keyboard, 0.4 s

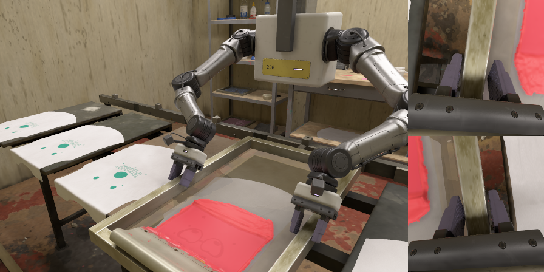R -93 464 797, -41 77 -49, -77 0 64, 37. L 215 465 544, -41 77 -50, -77 0 64, 40. Camera 500, -1 37 93, 100 4 0

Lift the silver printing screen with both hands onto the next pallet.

R> r3 x37 L> r2 x40
